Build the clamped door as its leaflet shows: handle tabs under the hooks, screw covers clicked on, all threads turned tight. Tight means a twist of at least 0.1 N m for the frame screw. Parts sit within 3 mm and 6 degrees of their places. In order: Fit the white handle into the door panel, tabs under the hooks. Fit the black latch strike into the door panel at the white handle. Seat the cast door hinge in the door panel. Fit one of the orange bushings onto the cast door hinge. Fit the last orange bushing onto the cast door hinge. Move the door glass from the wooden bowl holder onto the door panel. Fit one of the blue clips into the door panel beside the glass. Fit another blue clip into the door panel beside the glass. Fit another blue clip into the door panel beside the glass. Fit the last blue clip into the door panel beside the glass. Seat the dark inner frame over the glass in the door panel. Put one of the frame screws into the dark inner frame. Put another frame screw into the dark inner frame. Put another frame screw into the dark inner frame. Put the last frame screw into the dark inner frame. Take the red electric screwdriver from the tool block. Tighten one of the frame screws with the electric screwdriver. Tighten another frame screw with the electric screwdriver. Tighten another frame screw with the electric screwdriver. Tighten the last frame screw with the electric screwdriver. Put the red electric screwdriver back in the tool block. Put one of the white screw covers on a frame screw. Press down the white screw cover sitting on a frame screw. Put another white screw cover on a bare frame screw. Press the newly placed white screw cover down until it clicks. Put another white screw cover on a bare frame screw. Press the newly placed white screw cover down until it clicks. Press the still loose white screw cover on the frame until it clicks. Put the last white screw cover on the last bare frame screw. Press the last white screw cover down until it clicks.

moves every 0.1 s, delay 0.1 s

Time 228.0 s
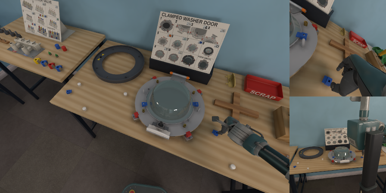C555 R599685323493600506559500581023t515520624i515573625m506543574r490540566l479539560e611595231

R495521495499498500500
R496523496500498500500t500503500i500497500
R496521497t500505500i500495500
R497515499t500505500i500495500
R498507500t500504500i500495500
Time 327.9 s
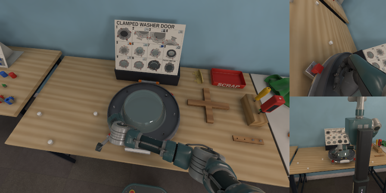C555 R460680324513597518439494579000t517534606i519555608m506543570r490541563l479539557e548626268

R499498500t500499500i500501500
Ri500502500
R499498500t500498500i499503500
Rt500497500i499504500
R499499499t500494500i499507500m500500501r500500501
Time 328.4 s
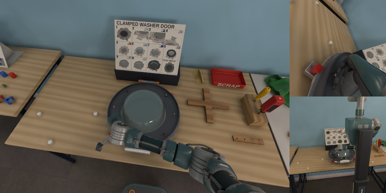C555 R460680324513597518439494579002t517532606i519557608m506543570r490541563l479539557e548626268

Ri499506500m500500502r500500502l500500501
Rt500499500l500500502
Ri500502500m500500502r500500502
R499499499t501502500m500500502
R499496499l500500501
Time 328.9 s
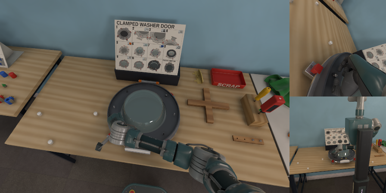C555 R460679324513597518439494579010t517528606i518564608m506543573r490541565l479539559e548626268

R499491499
R501482499
R504473498
R513469495500503499500
R525470490500507499500
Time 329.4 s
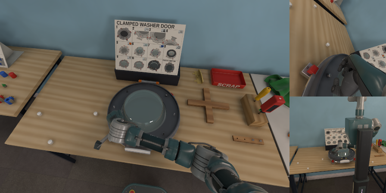C555 R461671324513597518439494579010t518529606i518565608m506543574r490541566l479539559e549625269

R540479485500511500500e530501488
R552489482500513500500e539501480
R560496480500515499500e543500473
R563498479501516499500e543497469
R563500479500516499500e544494467
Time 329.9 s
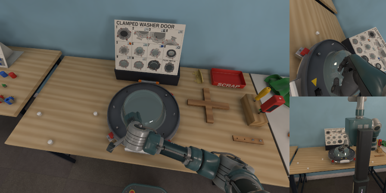C555 R486663316517597515458494590010t518529606i518565608m506543574r490541566l479539559e565625261

R564500480500517499500e543490467
R564501483500517499500e543486468
R565500485500517499500e542481469
R566500487500516499500e541477470
R566500488500517499500e539473471
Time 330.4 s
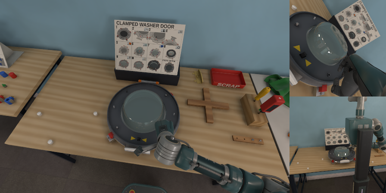C555 R520663307521597509486494599010t518529606i518565608m506543574r490541566l479539559e588619245

R565501490500517499500e537470473
R565502492500517499500e534467475
R565505494500516499500e530467478
R565508497501516499500e526467482
R564512500501516499500
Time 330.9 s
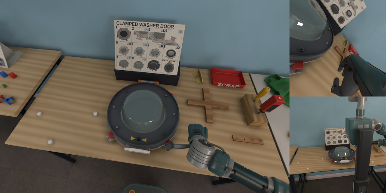C555 R559666303523597502518494598010t518529606i518565608m506543574r490541566l479539559e608600230

R565514503500516500500
R564516504500516500500
R564515505500516499500
R564515505500516499500
R565515507501516499500
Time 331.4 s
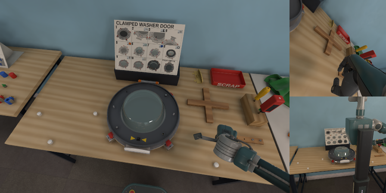C555 R589674306523597495543494590010t518529606i518565608m506543574r490541566l479539559e613592226

R564515510501516499500e503495505
R563514512500516500500
R563514513500515500500
R562514512500515499500
R556513511501514499500
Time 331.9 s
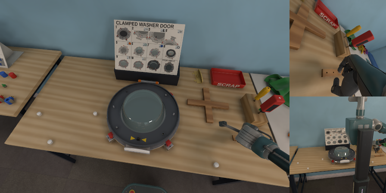C555 R623682311520597488567495574010t518529606i518565608m506543574r490541566l479539559e614591229

R547511509501512499500
R533508506500508499500
R520504504500505499500
R509501502
hold
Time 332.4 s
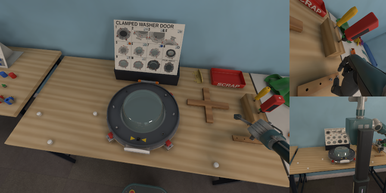C555 R643687315519597485578494562010t518529606i518565608m506543574r490541566l479539559e610596235

hold
hold
R500504497
R502510494500501500500
R504515491
R504518490
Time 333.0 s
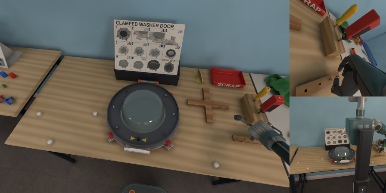C555 R644689315519597485578494562010t518529606i518565608m506543574r490541566l479539559e609598236

R503518492501500500500
R501515495
R499510498
R499506499e497502506
R499502500
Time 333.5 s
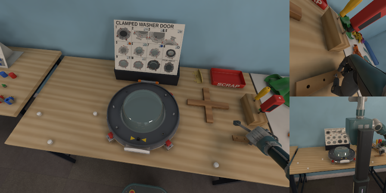C555 R645698312519597486579494561010t518529606i518565608m506543574r490541566l479539559e606602236

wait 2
R499499499
hold
R499501499
R499503499
R499504499
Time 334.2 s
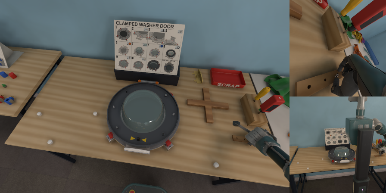C555 R645699312519597486579494561010t518529606i518565608m506543574r490541566l479539559e606602238

R499499499
Rt500500501
hold
hold
hold
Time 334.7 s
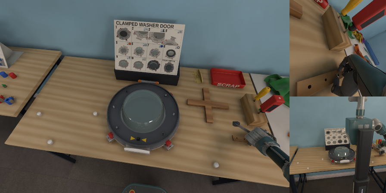C555 R645700312519597486579494561009t517529606i518565608m506543574r490541566l479539559e606602238

hold
Rt500501500i500499500
Rt500505500i500495500
hold
Ri501495500
Ri501495500
Rt500501500i501495500
Rt500502500i500495500
